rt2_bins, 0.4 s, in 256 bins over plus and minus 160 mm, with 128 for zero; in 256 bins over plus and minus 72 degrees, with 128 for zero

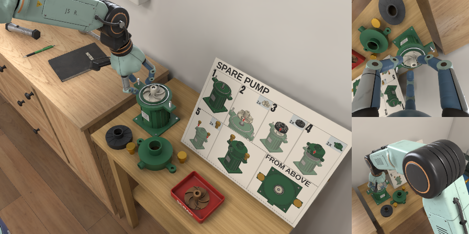R 547 145 982, 23 6 -97, 75 62 21, 37, tips 0 -26 146, 23 13 146, -23 13 146. Camera 274 -511 1625, 34 56 -75, 84 -54 -2

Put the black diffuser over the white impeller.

0 74 126 93 133 124 118 175 128 125 128 130 130 128 126 130 128
